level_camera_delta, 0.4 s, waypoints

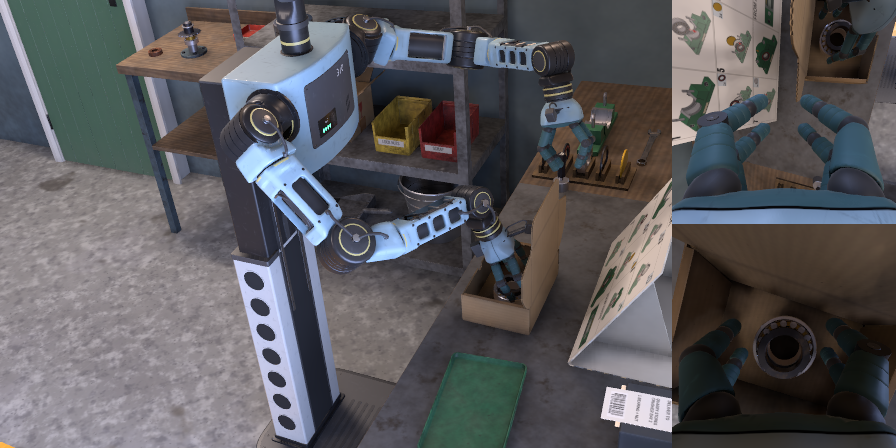R 255 1108 1380, 42 91 -7, -16 0 -99, 88, tips 19 -52 131, 19 52 131, -19 51 131, -19 -51 131. L 383 899 1495, 8 92 -39, -89 25 39, 33, tips 19 25 131, 19 -24 131, -19 -24 131, -19 25 131. Base. Camera 1160, -7 55 83, 99 13 0

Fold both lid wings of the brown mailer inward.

R500439499500500500501t500500501i500500500m500501500r500499500 L500500500500500500501t500500499i500500500m500500500r500500500 B500500500
